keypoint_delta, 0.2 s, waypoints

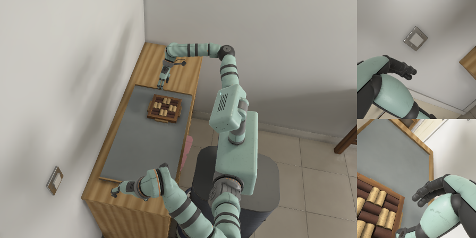R -4 1182 1137, 0 100 0, -51 0 -86, 48, tips 12 8 104, 18 70 105, 3 70 105. L -98 912 366, 0 100 0, 98 0 -18, 81, tips 13 10 103, 18 -89 104, 3 -90 105. Base. Camera 1367, 5 80 60, 100 -7 0

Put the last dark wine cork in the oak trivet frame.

done
